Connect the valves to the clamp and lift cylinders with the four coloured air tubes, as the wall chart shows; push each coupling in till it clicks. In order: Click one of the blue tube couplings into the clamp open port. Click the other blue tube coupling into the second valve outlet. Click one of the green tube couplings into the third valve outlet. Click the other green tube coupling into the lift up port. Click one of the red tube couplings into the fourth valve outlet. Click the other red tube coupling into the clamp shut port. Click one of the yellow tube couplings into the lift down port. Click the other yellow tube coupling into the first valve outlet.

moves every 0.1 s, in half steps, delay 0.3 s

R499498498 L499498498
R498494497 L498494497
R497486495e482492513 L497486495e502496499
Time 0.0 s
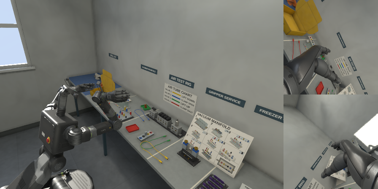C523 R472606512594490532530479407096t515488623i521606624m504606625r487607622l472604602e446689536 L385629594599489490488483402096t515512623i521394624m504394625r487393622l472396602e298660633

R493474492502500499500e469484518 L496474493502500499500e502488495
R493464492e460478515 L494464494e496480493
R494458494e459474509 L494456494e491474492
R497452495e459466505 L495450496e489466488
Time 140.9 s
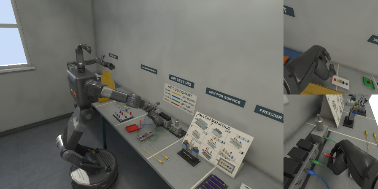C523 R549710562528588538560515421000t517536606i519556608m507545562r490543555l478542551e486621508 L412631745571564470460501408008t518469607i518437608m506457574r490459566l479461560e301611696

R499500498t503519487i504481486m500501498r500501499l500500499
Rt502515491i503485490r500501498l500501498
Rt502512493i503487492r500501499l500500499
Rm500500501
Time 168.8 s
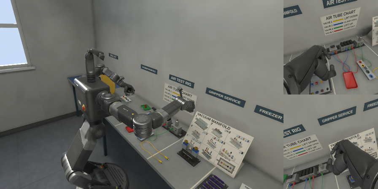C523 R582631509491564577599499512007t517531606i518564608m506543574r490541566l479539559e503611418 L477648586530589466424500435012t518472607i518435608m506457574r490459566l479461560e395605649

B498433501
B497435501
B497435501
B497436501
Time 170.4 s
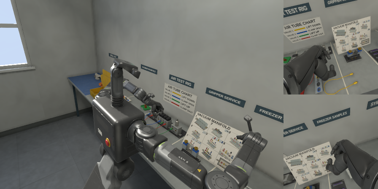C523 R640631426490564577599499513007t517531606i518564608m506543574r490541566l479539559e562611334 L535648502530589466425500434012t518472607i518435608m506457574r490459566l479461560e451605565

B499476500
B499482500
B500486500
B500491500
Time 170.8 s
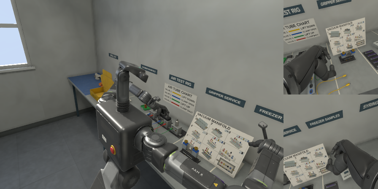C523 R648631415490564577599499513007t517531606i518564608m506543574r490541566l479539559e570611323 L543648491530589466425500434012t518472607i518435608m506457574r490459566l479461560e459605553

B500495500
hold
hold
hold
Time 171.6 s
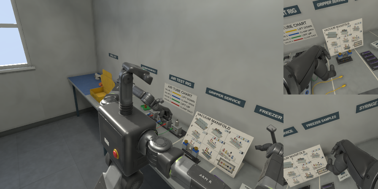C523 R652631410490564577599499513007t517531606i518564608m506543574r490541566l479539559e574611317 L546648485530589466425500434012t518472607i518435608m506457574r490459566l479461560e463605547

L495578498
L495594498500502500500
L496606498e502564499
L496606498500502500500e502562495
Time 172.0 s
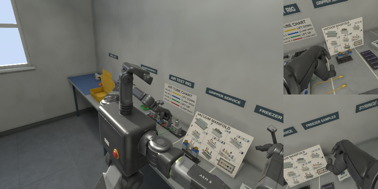C523 R652631409490564577599499513007t517531606i518564608m506543574r490541566l479539559e574611317 L546652485530589466425500434012t518472607i518435608m506457574r490459566l479461560e464608547

L495606496e501564493
L494604497e497566490
L495606498500502500500e495566487
L495604498e497560486
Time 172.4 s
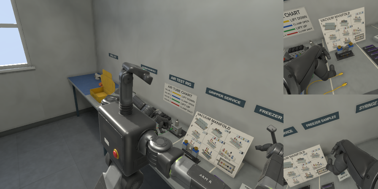C523 R652631409490564577599499513007t517531606i518564608m506543574r490541566l479539559e574611317 L546673484529589466424500435012t518472607i518435608m506457574r490459566l479461560e464621547

L495596498e498554485
L496580498e498548485
L497560499e499536487
L496544500e500524491
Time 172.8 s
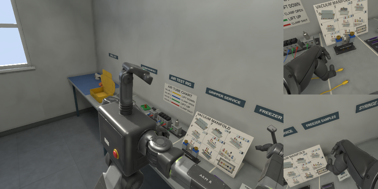C523 R652631409490564577599499513007t517531606i518564608m506543574r490541566l479539559e574611317 L545694484529589465423500436012t518472607i518435608m506457574r490459566l479461560e463634544

L497522499
L498506501
hold
hold
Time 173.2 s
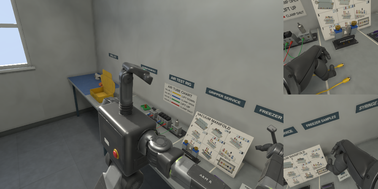C523 R652631409490564577599499513007t517531606i518564608m506543574r490541566l479539559e574611317 L545708483529589465423500436012t518472607i518435608m506457574r490459566l479461560e463641542

hold
L502510496500502500500
L507522489
L512536481
L516544479501500497500
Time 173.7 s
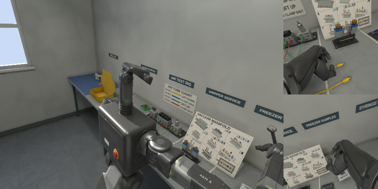C523 R652631409490564577599499513007t517531606i518564608m506543574r490541566l479539559e574611317 L545709483529589465423500436012t518472607i518435608m506457574r490459566l479461560e463642542

L516552479e524536477
L513552483e522532478
L508540491
L502526495
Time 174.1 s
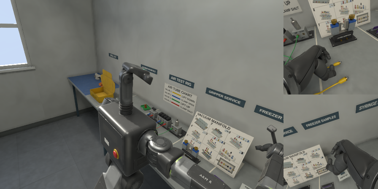C523 R652631409490564577599499513007t517531606i518564608m506543574r490541566l479539559e574611317 L548717479529589465422500437012t518472607i518435608m506457574r490459566l479461560e466647539

L500510500
hold
hold
L498500501
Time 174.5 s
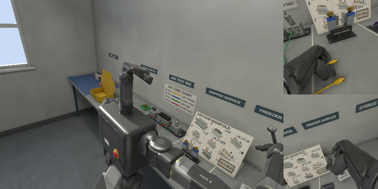C523 R652631409490564577599499513007t517531606i518564608m506543574r490541566l479539559e574611317 L549724477529589465422501437012t518472607i518435608m506457574r490459566l479461560e469652535

hold
Lt500495500i501505500
hold
Li500505500
Li500505500
Lt499498500i500505500
Li501505500
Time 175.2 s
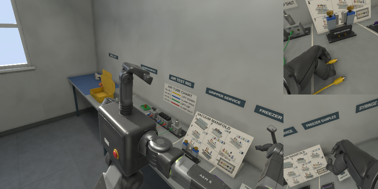C523 R652631409490564577599499513007t517531606i518564608m506543574r490541566l479539559e574611317 L549724477529589465423501437007t518469607i518438608m506457574r490459566l479461560e469653535

Lt500497498i501505497
Lt502486491i503514490m500500498r500500498l500500498
Lt503477484i505521483m500500497r500500497l501500497
L500498500t503481489i504517488m500500497
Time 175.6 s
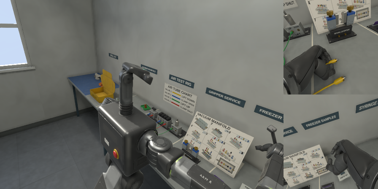C523 R652631409490564577599499513007t517531606i518564608m506543574r490541566l479539559e574611317 L549724477529589465423501437002t518467607i518443609m506457574r490459566l479461560e469653535

Lt502484492i503516491m500500497r500500497l501499497
Lt501488494i502513493m500500497r500500497
Li503513492m500500497l500500498
Lm500500497r500500497l500500498
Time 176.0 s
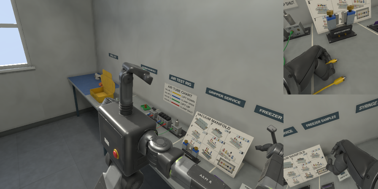C523 R652631409490564577599499513007t517531606i518564608m506543574r490541566l479539559e574611317 L549724477529589465423501437000t518465605i519444607m507457571r490459563l479461557e469653535

hold
Lm500500497r500499497l500499498
L498490501
L498466501
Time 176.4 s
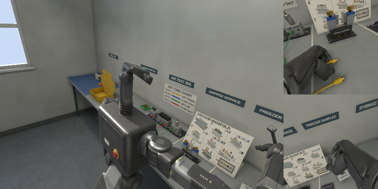C523 R652631409490564577599499513007t517531606i518564608m506543574r490541566l479539559e574611317 L549724477529589465423501437000t518465606i519444608m507457567r490459560l479460555e469653535

L498440505500494500500m500499498r499499499l500499498e503472514
L501420513500484500500e507468517
L503410521500472500500e511472512
L506410527502464499500t502485491i503515490m500499499r500499499e515482506
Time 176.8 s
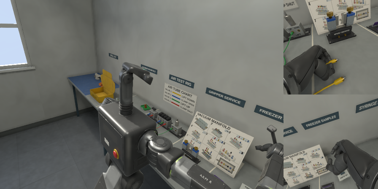C523 R652631409490564577599499513007t517531606i518564608m506543574r490541566l479539559e574611317 L549722477529589465423501437000t518465606i519444608m507457565r490459557l479459553e469652536

L507414528502462499500t503482489i504518488e522482502
L507418528502460499500t503479487i505520485e530484499
L507424533502460499500t503477484i505522482e530486497
L508432539502460499500t504474482i506524480e529486498
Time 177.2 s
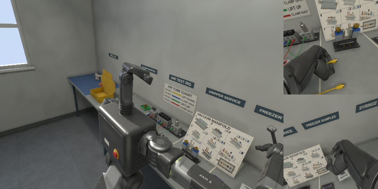C523 R652631409490564577599499513007t517531606i518564608m506543574r490541566l479539559e574611317 L550705481535589471434501425000t518465606i519444608m507455563r490458556l478459551e471646538

L512444546502462499500t504473481i506525479
L514456554502462499500t504474481
L518468564503460501500
L518482573503460501500t503479485i505522483m500500499r500499499l500499499
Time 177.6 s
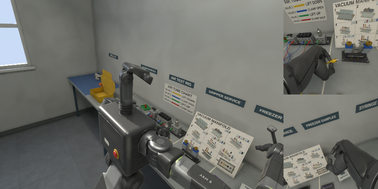C523 R652631409490564577599499513007t517531606i518564608m506543574r490541566l479539559e574611317 L552690488542589483457502410000t518464606i519444608m507455562r490457556l478459551e476643538

L521492578503460501500t502483489i504519487m500499498r500499498e512494498
L521498582503460498500t502487492i503515490l500499499e511494499
L522502579503462498500t502489494i503513492e514496497
L520512576503462501500m500501501r500500501l500500501
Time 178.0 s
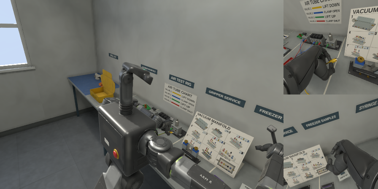C523 R652631409490564577599499513007t517531606i518564608m506543574r490541566l479539559e574611317 L556683500545589496483504402000t518464606i519444608m507455562r490457556l478458550e479642537

L519520570503460501500
L517534562503460501500
L514546554503460501500
L512560546502460499500
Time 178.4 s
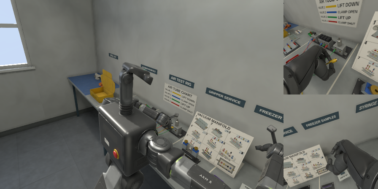C523 R652631409490564577599499513007t517531606i518564608m506543574r490541566l479539559e574611317 L561684517544589509510505401001t519465606i519444608m507454561r490456554l478457550e481641537

L511568540502460499500t501486493i503514491m500500501e535530464
L510576538503462501500t502483491i504516489l501501500
L513574536503466501500t502480488i504519486
L520572535503474501500t503478486i505521484
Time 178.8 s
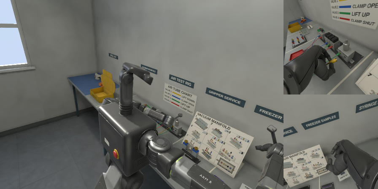C523 R652631409490564577599499513007t517531606i518564608m506543574r490541566l479539559e574611317 L564693529539589522537507407000t519465606i519444608m507455562r490457556l478457551e486646532

L525562532502484499500t503476483i506523481
L524546526t503473481i506525479
L518528515
L508512507
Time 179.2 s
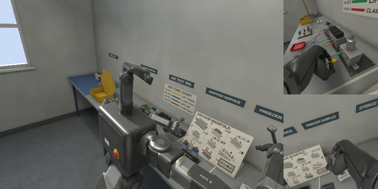C523 R652631409490564577599499513007t517531606i518564608m506543574r490541566l479539559e574611317 L567708536532589532558508419000t519465606i519444608m507455563r490457556l478458550e494652523

Lt503475482
Lt503479485i505522483m500500499l500499500
Lt502482489i504518487m500499498r499499498l500499499
Lt501486492i503515490
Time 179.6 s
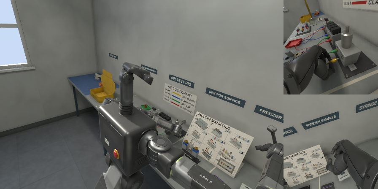C523 R652631410490564577599499513007t517531606i518564608m506543574r490541566l479539559e574611317 L571716540531589533560509420000t518464606i519444608m507455563r490457556l478458550e498655518

Lt501488494i502513492r500500499
L498498501498500501500i503513491m500501501l500500501
L500496504496502505500
L503494505493502508500
L504494507494502510500t502487493m500500501r500500501l501501501
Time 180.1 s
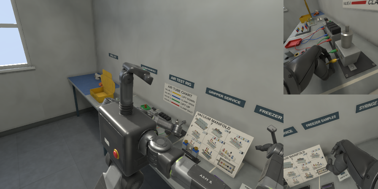C523 R652631409490564577599499513007t517531606i518564608m506543574r490541566l479539559e574611317 L571716540532589533560509420001t518465606i520444608m507454561r490456554l478457549e498655518

L503494505493502508500
hold
hold
hold
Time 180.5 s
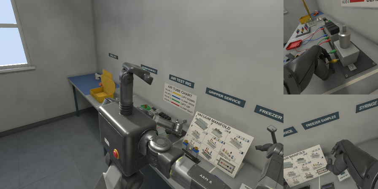C523 R652631410490564577599499513007t517531606i518564608m506543574r490541566l479539559e574611317 L572715541527591530559509419000t518465606i519445608m507455562r490456555l477458551e499653518

hold
L498496501e504492502
L498494504
L500494504
L500496504
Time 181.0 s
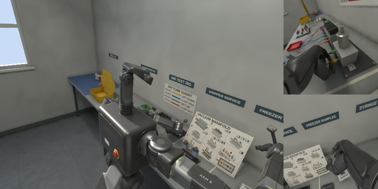C523 R652631410490564577599499513007t517531606i518564608m506543574r490541566l479539559e574611317 L572715541526593528558508419000t518465606i519445608m507455562r490457555l478458551e500653518

hold
L499498503
L502498503
L502498503
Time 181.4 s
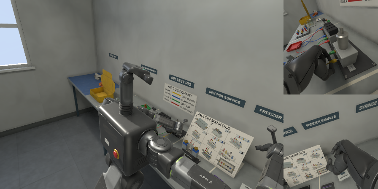C523 R652631410490564577599499513007t517531606i518564608m506543574r490541566l479539559e574611317 L572715542526593528558508419000t518465606i519445608m507455562r490457555l478458551e500652519

L502498503
L503498505t503486492i503514491
Lt503483490i504516489
L502496503t503480488i504519486
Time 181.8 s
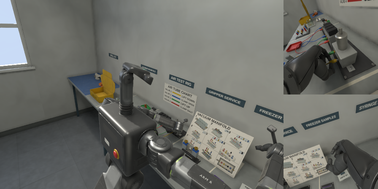C523 R652631409490564577599499513007t517531606i518564608m506543574r490541566l479539559e574611317 L573715542526593528558508419000t518465606i519445608m507455562r490457555l478458551e501651518

Lt504478486i505521484
Lt505475483i506523481
Lt505473481i506525479
hold
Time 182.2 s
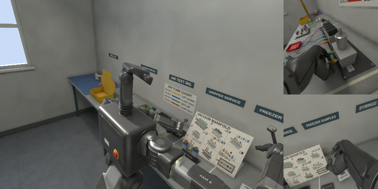C523 R652631409490564577599499513007t517531606i518564608m506543574r490541566l479539559e574611317 L573715542526593528558508419000t518465606i519445608m507455562r490457555l478458551e501651518

hold
hold
hold
hold
hold
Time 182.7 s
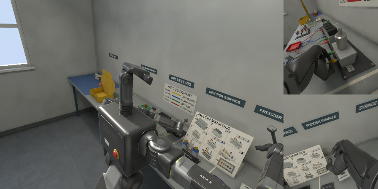C523 R652631409490564577599499513007t517531606i518564608m506543574r490541566l479539559e574611317 L573715542526593528558508419000t518464606i519444608m507455562r490457555l478458551e501651518

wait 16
L505496502507496492500
L506494499514492485500
L510494501513492486500
L513492502
L515492506
L516492507i507526477
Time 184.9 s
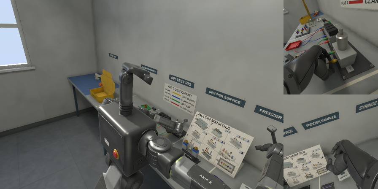C523 R652631409490564577599499513007t517531606i518564608m506543574r490541566l479539559e574611317 L574714542529590532560509421000t518464606i519444608m507455562r490457555l478458551e501652517

L518492508
L518492508
L518490508t505475480
L516492507
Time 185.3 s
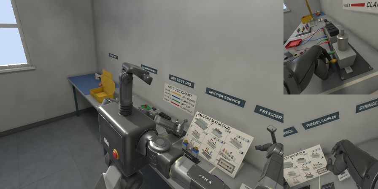C523 R652631409490564577599499513007t517531606i518564608m506543574r490541566l479539559e574611317 L574714542530589535562510422000t517464606i518444608m507455562r490457555l478458551e502653516

hold
hold
hold
L514496508
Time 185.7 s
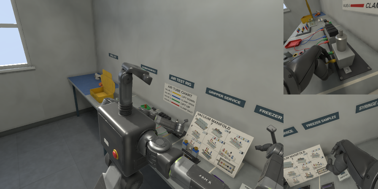C523 R652631409490564577599499513007t517531606i518564608m506543574r490541566l479539559e574611317 L575714543530588535563509423000t516463605i518443609m507455562r490457555l478458551e503652515

L515498510
L518496511
L520496512
L523496512
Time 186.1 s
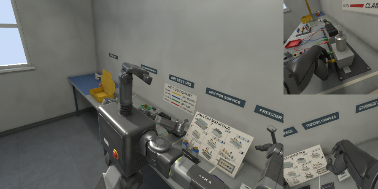C523 R652631409490564577599499513007t517531606i518564608m506543574r490541566l479539559e574611317 L576714543530588535563510423000t516462605i518442608m507455562r490457555l478458551e503652515

L520498512t506476483
L516496507
hold
hold
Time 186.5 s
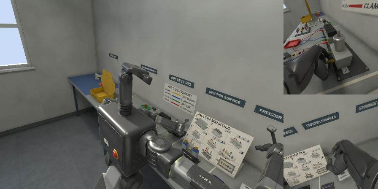C523 R652631409490564577599499513007t517531606i518564608m506543574r490541566l479539559e574611317 L577714544531588536563510423000t515462604i518442608m507455562r490457555l478458551e504652514

hold
L515494506
L516494507
L517494509
L519494510
hold
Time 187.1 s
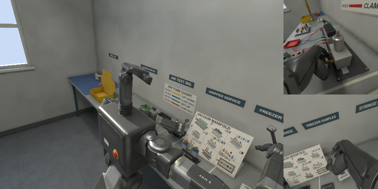C523 R652631409490564577599499513007t517531606i518564608m506543574r490541566l479539559e574611317 L577714544530588536563510423000t515462604i518442608m507455562r490457555l478458551e505652513

hold
R503500505
hold
hold
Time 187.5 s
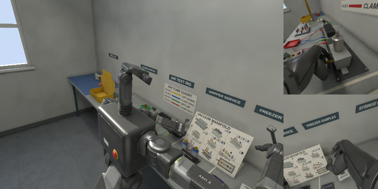C523 R651630409490564577599499513007t517531606i518564608m506543574r490541566l479539559e574611317 L578714544530588536563510423000t513462604i518442608m507455562r490457555l478458551e505652513

L519494510
L520494512
L520494512
hold
hold
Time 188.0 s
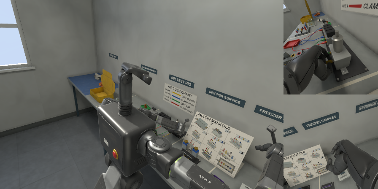C523 R651630409490564577599499513007t517531606i518564608m506543574r490541566l479539559e574611317 L578714545531588536563509423000t512462604i518442608m507455562r490457555l478458551e505652513

hold
L509496504
L500496500
L500496500
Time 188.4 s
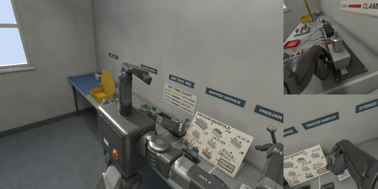C523 R651630409490564577599499513007t517531606i518564608m506543574r490541566l479539559e574611317 L578714545531588535563509423000t512461604i518442608m507455562r490457555l478458551e506652513

L500496500
hold
hold
L498498501
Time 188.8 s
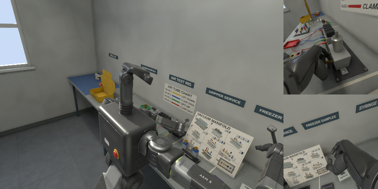C523 R652631409490564577599499513007t517531606i518564608m506543574r490541566l479539559e574611317 L578714545531588535562509422000t513462604i518442608m507455562r490457555l478458551e504652514

hold
hold
hold
L498498501
hold
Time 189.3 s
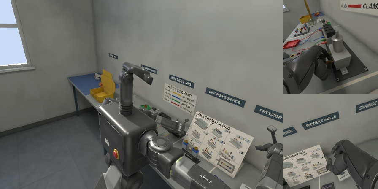C523 R652631409490564577599499513007t517531606i518564608m506543574r490541566l479539559e574611317 L578714545531588535562509422000t513462605i518442608m507455562r490457555l478458551e504652514

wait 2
Lt507477484i506526480
Lt503488493i503514492
Lt500501500i500501500
Li500499500
Lt501501500i500498500
Lt501502500i500498500
Lt500503500i499497500
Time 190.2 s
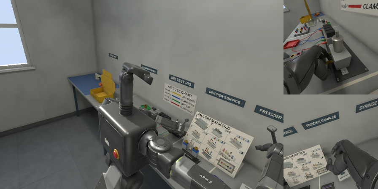C523 R652631410490564577599499513007t517531606i518564608m506543574r490541566l479539559e574611317 L578714545531588535562509422000t513464605i518442609m507455562r490457555l478458551e504652514

Lt500504500i500496500
Li500495500
Li499496500
Li499496500
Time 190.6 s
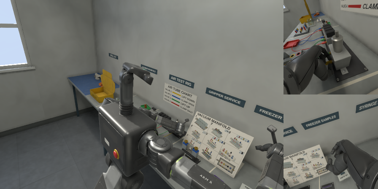C523 R652631409490564577599499513007t517531606i518564608m506543574r490541566l479539559e574611317 L578714545531588535562509422004t513466605i518440608m507455562r490457555l478458551e504652514

hold
Li499496501
hold
Li499496502
L494498501
L491498500498500501500i499496502
L487498498
L483500494497500502500
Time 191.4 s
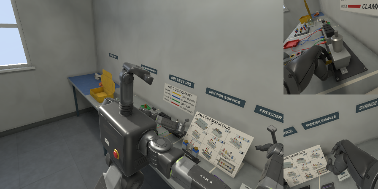C523 R652631409490564577599499513007t517531606i518564608m506543574r490541566l479539559e574611317 L578714544531588535562509422008t513469605i518437607m507455562r490457555l478458551e504652514

L477502492497500502500
L477502492497502502500
L477502492498502504500
L479502491498502504500i500499501
